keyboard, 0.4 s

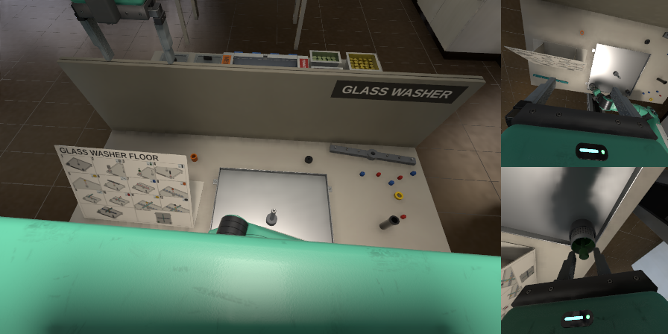R -109 757 105, -31 94 -15, 43 0 -90, 35. L -212 269 402, 0 100 0, 100 0 -8, 110. Base. Head 4 60. Camera 852, 0 87 50, 100 0 0

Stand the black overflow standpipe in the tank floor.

R> d45 r36 w8 e3 j1 z22
